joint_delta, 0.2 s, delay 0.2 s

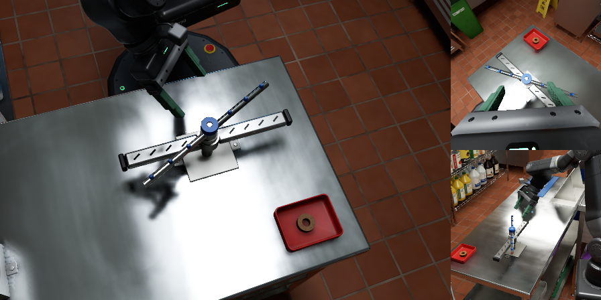R joints 37 27 86 39 62 89, 491 -236 242, 47 35 -81, 59 -81 0, 90. Torso joints 479. Camera 894 -469 985, -32 28 -90, 52 85 8

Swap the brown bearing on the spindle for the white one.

R531499500543524458500
